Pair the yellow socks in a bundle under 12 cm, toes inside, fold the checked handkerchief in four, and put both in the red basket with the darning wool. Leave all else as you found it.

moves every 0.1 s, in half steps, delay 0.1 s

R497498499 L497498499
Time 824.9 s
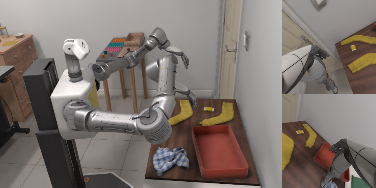C529 R536675533500600500600500503104t509490633i525612635m507613635r489613631e502641447 L545672644500600500400500497104t509510633i525388635m506387635r489387631e470675694

R497494499 L497494499
R497482499e500486500 L497480499e503484497
R497466499e500470500 L497464499e503468497
R497450499e500456500 L497450499e504456499
R497450499e501460502 L497450497e505456496
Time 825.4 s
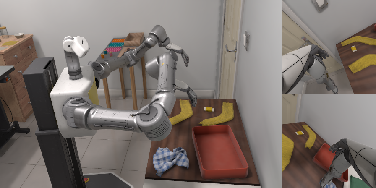C529 R536670533500600500600500503104t509490633i525612635m507613635r489613631e502637447 L545667644500600500400500497104t509510633i525388635m506387635r489387631e471671694

R499450498e501460502 L497450499e505456496
R499456498e502462499 L499456498e503460497
R497456499e500460500 L497456499e501460497
R497458499e500462500 L497458499e501460497
R497460497e500462500 L497458499e503462497
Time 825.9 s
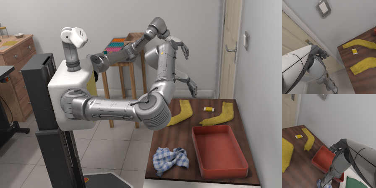C529 R536658533500600500600500503104t509490633i525612635m507613635r489613631e502626447 L545655644500600500400500497104t509510633i525388635m506387635r489387631e471660694

R497458497e500462500 L497456499e503460497
R497462499e502464499 L497460497e501462497
R497472499e502470499 L497472499e497470499
hold
hold
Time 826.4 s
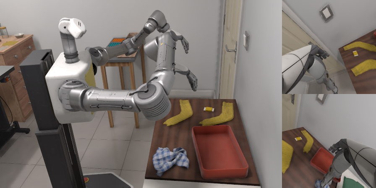C529 R536650533500600500600500503104t509490633i525612635m507613635r489613631e502616447 L545647644500600500400500497104t509510633i525388635m506387635r489387631e470650694

hold
hold
L497496497
B501502498
B505512491
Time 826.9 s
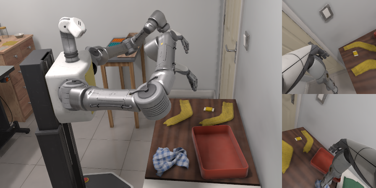C529 R536650533500600500600500503104t509490633i525612635m507613635r489613631e502616447 L545647644500600500400500497104t509510633i525388635m506387635r489387631e470650694

B511526480
B518540469
B522549462
B524554459
B523551461
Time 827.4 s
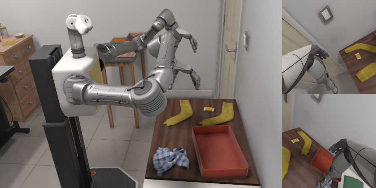C529 R541650537500600500600500493104t509490633i525612635m507613635r489613631e499616453 L561647647500600500400500507104t509510633i525388635m506387635r489387631e487650703

B519543467
B514531476
B506515488
hold
hold
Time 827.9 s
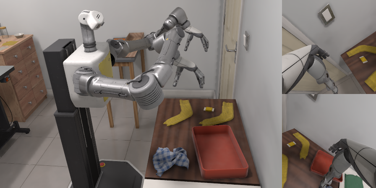C529 R547650542500600500599500485104t509490633i525612635m507613635r489613631e496616462 L575647650499600500401500515104t509510633i525388635m506387635r489387631e510650712

hold
hold
hold
hold
hold
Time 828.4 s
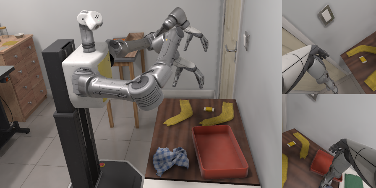C529 R546650541500600500599500485104t509490633i525612635m507613635r489613631e496616463 L575647649500600500401500515104t509510633i525388635m506387635r489387631e510650712

hold
hold
hold
hold
R495502504505500502500
R488510513511502507500e501510497
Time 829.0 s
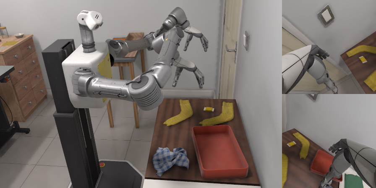C529 R546650541500600500599500485104t509490633i525612635m507613635r489613631e496616463 L574647649500600500401500515104t509510633i525388635m506387635r489387631e510650712

R479518525521504511500e499508498
R471524536530508517500e498512494
R462526548540512524500e497520492
R452526560550518533500e497524491
R446520568560524542500e494524489
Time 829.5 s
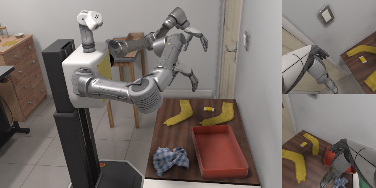C529 R539656551486596525596519481104t509490633i525612635m507613635r489613631e496618462 L574647649500600500401500515104t509510633i525388635m506387635r489387631e510650712

R441512577568532552500e493532488
R440496581572542563500e492534484
R445480584577552576500e493542486
R461460580580560590500e490542484
R485444571582568602500e490550484
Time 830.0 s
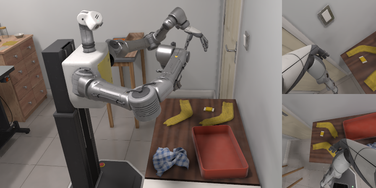C529 R524653574466548581562576480104t509490633i525612635m507613635r489613631e495625459 L574647649500600500401500515104t509510633i525388635m506387635r489387631e510650712

R517432560580576616500e491550486
R550432544580580626500e495552491
R588448526577584636500e497558497
R621464505574586639500e501560504
R639498486570586641500e506564511
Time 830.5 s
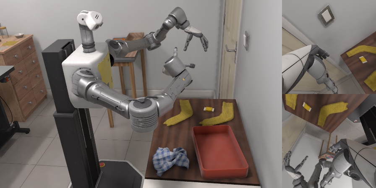C529 R539635587528474593463586535104t509490633i525612635m506613635r489613631e493635457 L574647649500600500401500515104t509510633i525388635m506387635r489387631e510650712

R647528472567584637500e507560512
R644554463563582633500
R629572457560580625500
R608580459557578617500
R584588463553576611500
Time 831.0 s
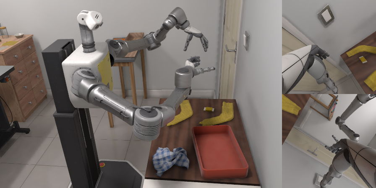C529 R580651576592523532472483594104t509490633i525612635m506613635r489613631e497649462 L574647649500600500401500515104t509510633i525388635m506387635r489387631e510650712

R563590469548574602500
R540592475545572594500
R520592478540568586500
R502588482532564578500
R488582485526560571500e523518539
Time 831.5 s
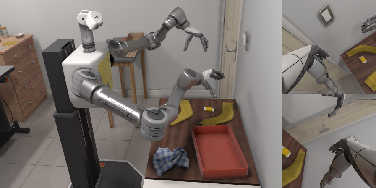C529 R589674569561579505547458577104t509490633i525612635m506613635r489613631e502655470 L574647649500600500401500515104t509510633i525388635m506387635r489387631e510650712

R477574489519556563500e522512537
R471566491513550555500e519512534
R468554494510544545500e518508532
R469544496505536538500
R471532496503528531500
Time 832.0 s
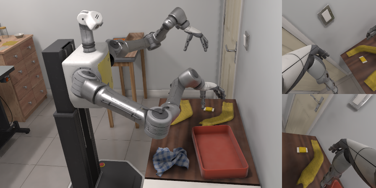C529 R581693566517599501590484541104t509490633i525612635m506613635r489613631e506659478 L574647649500600500401500515104t509510633i525388635m506387635r489387631e510650712

R477524496501520521500
R484514497500514513500
R491506499500508506500
hold
R497498499
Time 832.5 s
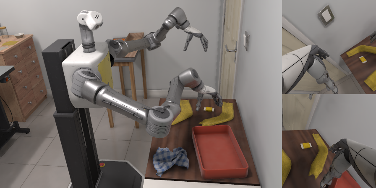C529 R577698566503600501596497527104t509490633i525612635m507613635r489613631e507660481 L574647649500600500401500515104t509510633i525388635m506387635r489387631e510650712

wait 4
R497496497
hold
hold
hold
R497500499t500503501i500497501m500496500r500497500 L505508490t500497501i500503501m500503500r500504500e502494499
R497502499t501507501i500493501m500493500r500493500 L513520483t501493501i500507501m500507500r500507500e498488505
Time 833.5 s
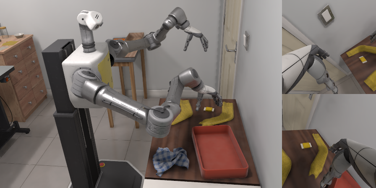C529 R576698566503600501596497528104t509490633i525612635m506612635r489612631e507660481 L575648649500600500401500515104t509509633i525388635m506388635r489388631e510649712

R497506499t501509500i500490500m500490500r500490500 L525538470499502498500t502490500i500510500m500510500r500510500
R497506499t502510500i500490499m500490500r500489500 L533550461499504498500t502490500i500510500m500511500r500510500
R497508499t502509500i500491499m500489500r500489500 L539560454t501491499i500509499m500511500r500510500
R497508499t502510500i500491500m500489500r500490500 L541560455499502498500t501491500i500509500m500511500r500510500
R497510499t502510500i500490500m500489500r500490500 L539560456499504498500t502490500i500510500m500511500r500511500
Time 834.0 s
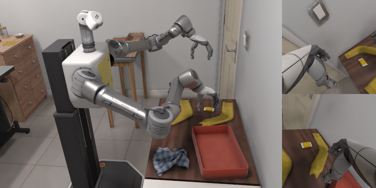C529 R576700566502600501596497527077t511504634i525597635m506597635r489597631e507661481 L583659641500600500401500517076t511495634i525403635m506403635r489402631e512653709

R497510499t502510500i500490500m500489500r500490500 L537560457t502490500i500510500m500511500r500511500
R497510499t502510500i500489500m500489500r500489500 L539558454t500500501i500501500m500501500r500506500
R497510499t502510500i500489500m500489500r500489500 L539558454499502498500t500489499i500506499m500503499r500505500
R497510497t502509500i500495500m500495500r500495500 L539558456501504497500t500500499i500502500m500502500r500501500
R497510497t500502500i500495500m500496500r500495500 L539560456501504496500t500497500i500505500m500505500r500503500e518546449
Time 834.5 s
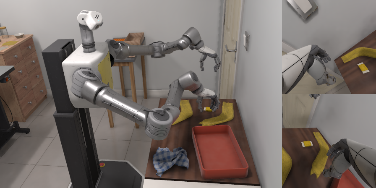C529 R576703566503600501596497528044t514520634i525580635m506580635r489581631e507663481 L594675629500600500402500520054t513483634i525414635m506413635r489415631e518662699

R497510499t500502500m500498500 L541560455499504496500t500500501i500501500m500500501
R499510498t500502500i500498500m500499500 L539560454t501482498i499509499m500503499
R499510498t501515498i499493499m500496499 L539560456499502498500t500499500i500501500m500501500
R497508499t500501500i500499500m500499500 L539558456499504498500t500497500i500502500m500502500
R497508499t500505499i500496499m500498499 L541558455t499507501i501497501
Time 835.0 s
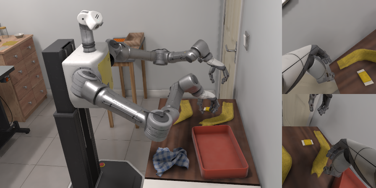C529 R576706566503600501596497528029t515529633i524574635m506576635r489577631e506665481 L604691618501600499403501523043t514477634i524419635m506417635r489417631e522671687

R497508499t499495501i501503501m500501501 L541558455501504496500
R497508499 L539558456i500499500
R498508501 L536556459499502498500
R498506501i500501500 L530544466499502498500
R497504499t500499500 L522530477
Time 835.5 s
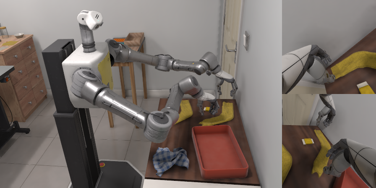C529 R576708566503600501596497528035t514526634i525576636m506576636r489577631e505666481 L615706608501600500403501525048t513481634i525418635m506417635r489417631e526676674

L510514488
L501502496
hold
hold
hold
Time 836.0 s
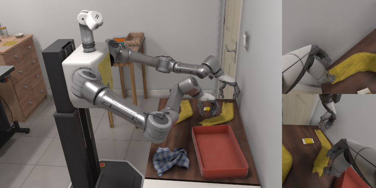C529 R576709566503600501596497528036t514525634i525577636m506576636r489577631e505667481 L617709605502600500403502526048t513481634i525418635m506417635r489417631e526677670

hold
hold
L496496499
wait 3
R498514501 L498512501
R496532501 L499530503
R496548501 L499546503500502500500
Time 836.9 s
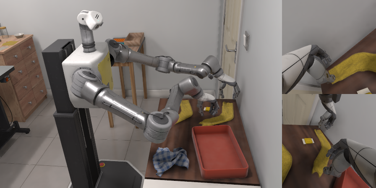C529 R576710566503600501596497528036t514525634i525577636m506576636r489577631e505667481 L617709605502600500403503526048t513481634i525418635m506417635r489417631e526678670

R497552503 L500550500
R499548503 L500546500
R498538501e496518506 L498540501
R497532499 L498532501
R497526499 L497526499
